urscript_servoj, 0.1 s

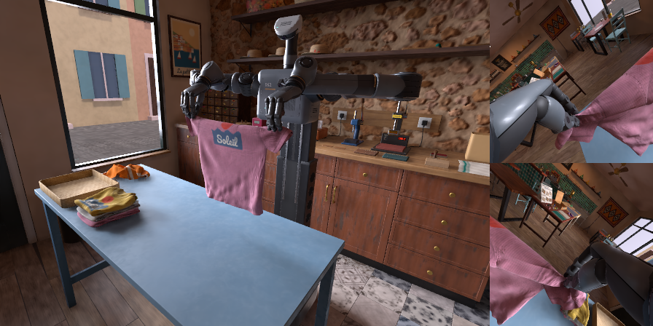R joints 51 88 -48 144 47 -69 74, 517 -172 442, 19 1 -98, 98 8 19, 0, tips 16 39 125, 24 52 126, 6 51 126, -13 48 121. L joints 32 88 -29 142 51 -66 64, 520 206 439, 17 -1 -98, -98 11 -17, 0, tips 16 -35 125, 24 -51 125, 6 -51 125, -13 -48 121. Torso joints 816. Base. Camera 1202 617 562, -76 -58 -30, -61 79 2
servoj([0.8867, 1.5314, -0.8342, 2.5112, 0.8220, -1.2031, 1.2991]) # right
rq_move(255) # right
set_thumb([0.016, 0.039, 0.125]) # right
set_index([0.024, 0.052, 0.126]) # right
set_middle([0.006, 0.051, 0.126]) # right
set_ring([-0.013, 0.048, 0.121]) # right
servoj([0.5608, 1.5391, -0.5001, 2.4774, 0.8837, -1.1561, 1.1210]) # left
rq_move(255) # left
set_thumb([0.016, -0.035, 0.125]) # left
set_index([0.024, -0.051, 0.125]) # left
set_middle([0.006, -0.051, 0.125]) # left
set_ring([-0.013, -0.048, 0.121]) # left
set_torso([0.816])
set_base([0.000, 0.000, 0.0000])

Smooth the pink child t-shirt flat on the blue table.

servoj([0.8907, 1.5278, -0.8368, 2.5091, 0.8223, -1.2070, 1.2975]) # right
set_thumb([0.023, 0.078, 0.105]) # right
set_index([0.022, 0.030, 0.115]) # right
set_middle([0.006, 0.038, 0.119]) # right
servoj([0.5628, 1.5377, -0.5012, 2.4751, 0.8860, -1.1572, 1.1187]) # left
set_thumb([0.021, -0.074, 0.106]) # left
set_index([0.022, -0.028, 0.114]) # left
set_middle([0.006, -0.039, 0.118]) # left
set_base([0.000, 0.000, -0.0002])
